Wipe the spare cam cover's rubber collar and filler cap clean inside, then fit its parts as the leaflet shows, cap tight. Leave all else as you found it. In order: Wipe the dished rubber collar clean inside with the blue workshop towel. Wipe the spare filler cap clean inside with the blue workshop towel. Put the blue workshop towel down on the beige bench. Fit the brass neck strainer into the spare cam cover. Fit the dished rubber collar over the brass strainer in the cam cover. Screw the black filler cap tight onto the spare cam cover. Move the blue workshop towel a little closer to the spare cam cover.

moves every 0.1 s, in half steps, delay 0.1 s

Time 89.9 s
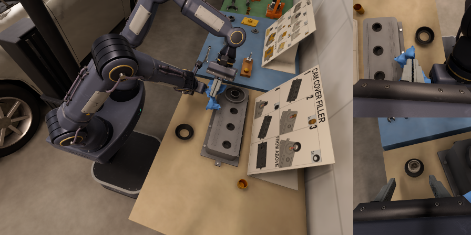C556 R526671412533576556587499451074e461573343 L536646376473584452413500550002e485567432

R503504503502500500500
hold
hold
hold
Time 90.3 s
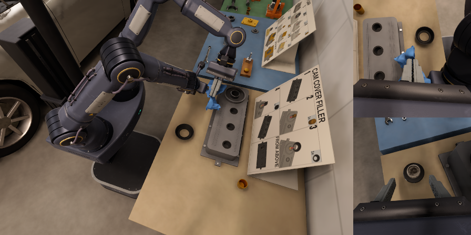C556 R528673415533575557586501450074e464576344 L536646376473584452413500550002e485567432

hold
R499500496
R499498494 L497498497
hold
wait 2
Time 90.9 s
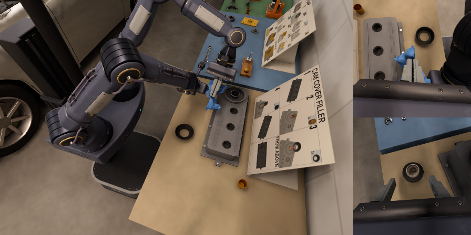C556 R528673414533575557586500450074e464576344 L536646376473584452413500550002e485567432

R504510509
R513522520501502498500
R517530527
R519530526
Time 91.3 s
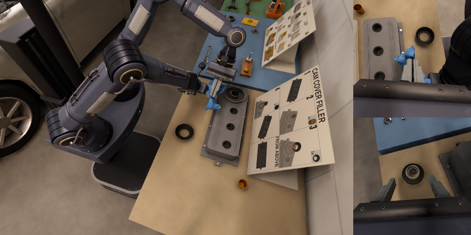C556 R530676416533575557586500449074e466579345 L536646376473584452413500550002e485567432

R512526524
R508518515
R504508507
R499502502
